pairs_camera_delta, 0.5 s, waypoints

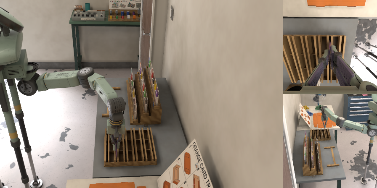R -126 257 1460, -4 84 54, -100 1 -10, 4. Base. Camera 1108, 4 -84 -54

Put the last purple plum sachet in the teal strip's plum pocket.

position x=+5 y=-103 z=-43 rotation rx=-0.1 ry=+0.0 rz=+0.0 grip=-4 | base forward=+0 left=+0 turn_left=+0.0
